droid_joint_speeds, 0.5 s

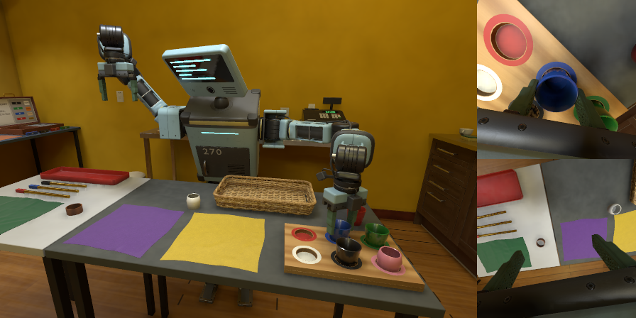R joints 29 137 33 97 142 -104 29, 374 -339 406, 0 0 -100, 0 100 0, 110. L joints 127 55 -98 73 -86 88 -136, 590 438 60, -1 0 -100, -44 90 0, 58. Torso joints 351. Base. Camera 1232 221 435, -95 -12 -27, -13 99 1

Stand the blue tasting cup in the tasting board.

[0.00, 0.00, 0.00, 0.00, 0.00, 0.00, 0.00, 0.00, 0.00, 0.00, 0.00, 0.00, 0.00, 0.00, 0.00, 0.29, 0.000, 0.000, 0.000, 0.000]
